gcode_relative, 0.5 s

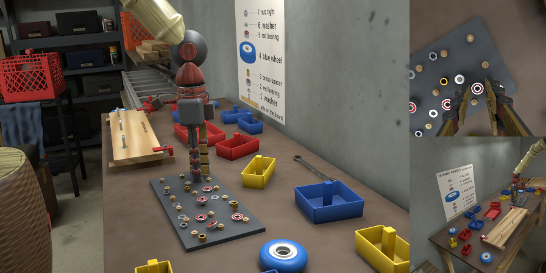R 552 -189 35, 0 0 -100, 50 86 0, 27. Base. Camera 274 -959 387, 35 88 -31, 92 -39 -7

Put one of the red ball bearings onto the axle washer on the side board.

G91 G1 X-0.5 Y-0.3 Z-3.5 A-0.1 B0.2 C0.0 S26.8
